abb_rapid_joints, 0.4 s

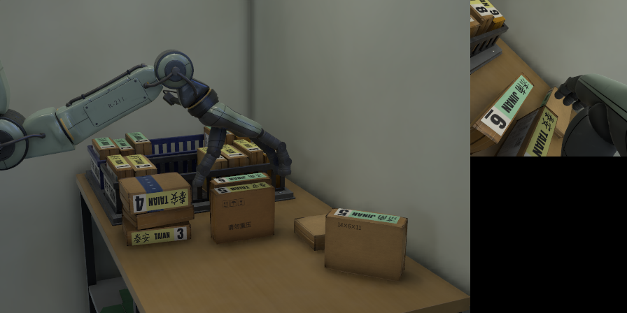R joints 17 4 112 -3 -78 -12, 576 -150 124, -1 -17 -98, 99 -15 1, 115, tips 20 -31 137, 28 143 137, 5 144 138, -16 144 134. Torso joints 678. Base. Camera -23 -1221 521, 46 84 -27, 88 -48 -1
MoveAbsJ [16.5,4.3,112.0,-2.9,-77.6,-11.8], vmax, fine, tool0;
g_MoveTo 115.2;
Set_thumb [19.6,-31.5,137.1];
Set_index [27.5,143.1,137.0];
Set_middle [5.3,143.5,137.8];
Set_ring [-16.0,144.3,133.5];
Set_torso [677.9];
Set_base [0.0,0.0,0.0];

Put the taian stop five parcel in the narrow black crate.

MoveAbsJ [16.4,3.9,111.2,-3.1,-76.2,-11.7], vmax, fine, tool0;
Set_thumb [18.8,-30.9,136.7];
Set_index [27.5,142.9,137.1];
Set_middle [5.2,143.5,137.7];
Set_base [0.1,0.0,0.0];
